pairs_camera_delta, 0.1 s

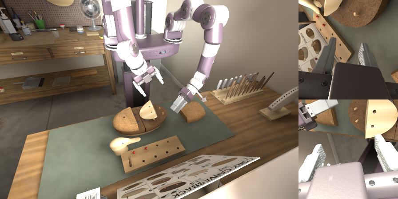R 14 -60 665, 41 54 73, -81 58 3, 94. L 143 53 753, -62 78 7, 50 32 81, 44. Base. Camera 644, 4 -76 -65

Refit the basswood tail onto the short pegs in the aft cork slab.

R: position x=-5 y=-3 z=-7 rotation rx=-0.1 ry=+2.7 rz=+1.2 | L: position x=-33 y=-15 z=+6 rotation rx=-1.6 ry=+2.7 rz=+9.4 | base forward=+0 left=+0 turn_left=+0.0
